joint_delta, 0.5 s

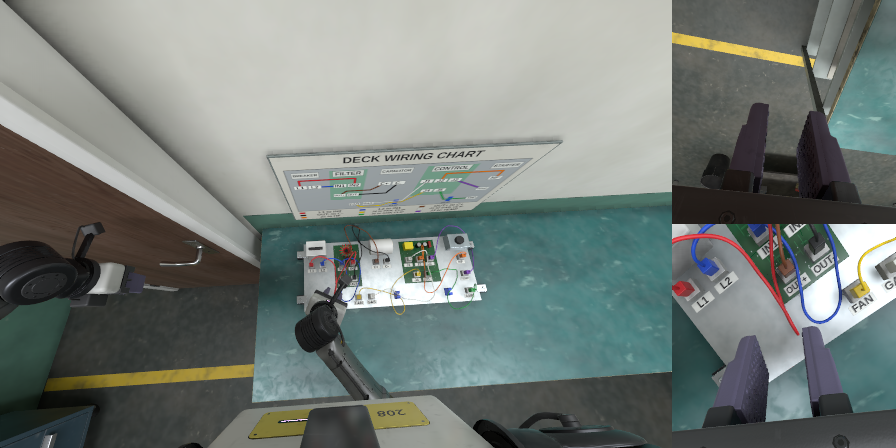R joints -21 -8 -46 117 -46 -93 59, 255 5 152, 42 -21 -88, -45 -89 -1, 28. L joints 57 97 -75 132 81 -74 36, 300 450 337, 0 0 -100, 0 -100 0, 24. Torso joints 608. Base. Head -4 69. Camera 216 -3 852, 36 -2 -93, -6 -100 0

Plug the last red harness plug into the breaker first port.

R366519570588468480668500 L500500500499500499499500 B500500500
